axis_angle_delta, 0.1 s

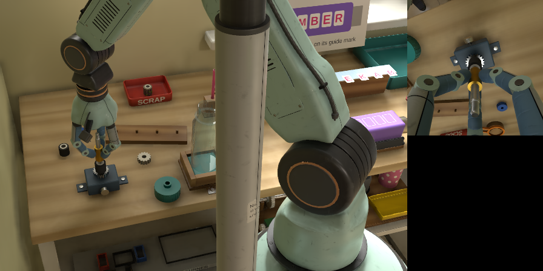R 416 187 107, 0 0 -100, 91 41 0, 13, tips 0 -15 146, 13 7 146, -12 7 146. Base. Camera -378 503 889, 60 -45 -66, -56 -83 5

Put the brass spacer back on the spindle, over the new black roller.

position: 0.0 0.0 -0.9; rotation: 0.34 -0.94 -0.02 0.2; gripper: 0.0; thumb: 0.0 0.8 -0.4; index: -0.9 -0.6 -0.5; middle: 1.0 -0.5 -0.5
base: 0.0 0.0 0.0
